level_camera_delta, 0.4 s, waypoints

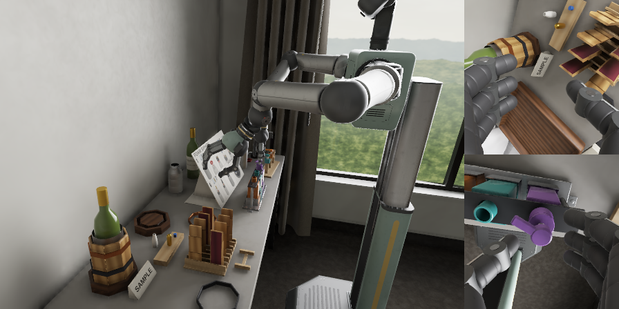R 158 552 1430, -1 100 1, 0 -1 100, 44, tips 0 -32 145, 23 29 147, 0 30 147, -23 29 146. L -47 401 916, -61 79 -3, 78 61 11, 48, tips 0 34 145, 23 -32 147, 0 -32 147, -23 -32 147. Base. Camera 1533, 1 36 93, 100 -3 0

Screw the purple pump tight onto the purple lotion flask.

R500538498500474500497t500503500i500498500m500498500r500499500 L500500500500500500499t500500500m500500500r500500500 B500500500
